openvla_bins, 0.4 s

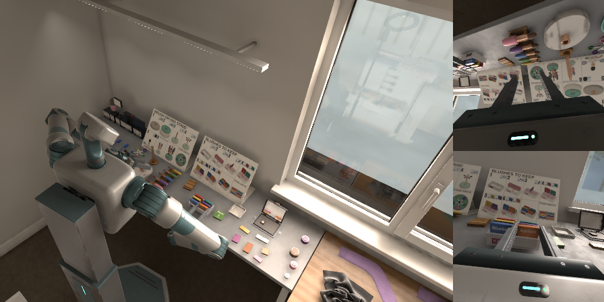R -142 341 1884, 55 -51 66, 83 42 -36, 57. L -498 87 1932, 57 24 78, -66 -43 61, 60. Base. Camera 1560, 9 -75 -65

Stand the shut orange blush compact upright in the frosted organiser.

128 128 128 128 128 128 144 128 128 128 128 128 128 120 128 128 128
